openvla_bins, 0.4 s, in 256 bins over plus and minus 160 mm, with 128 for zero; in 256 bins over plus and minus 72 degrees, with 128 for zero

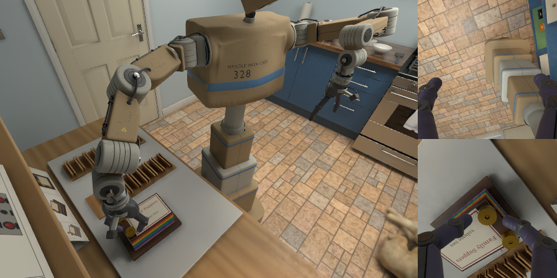R -238 267 665, -3 74 67, -100 -2 -3, 40, tips 0 -29 146, 0 28 146. L 480 -107 925, -6 73 68, -88 29 -38, 126, tips 0 72 146, 0 -71 147. Base. Camera 786, 4 -74 -67

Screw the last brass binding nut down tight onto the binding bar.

127 134 134 128 128 128 82 128 128 128 128 128 128 128 128 128 128 128 128 255 128 128 128 128 128 128 128 128 128
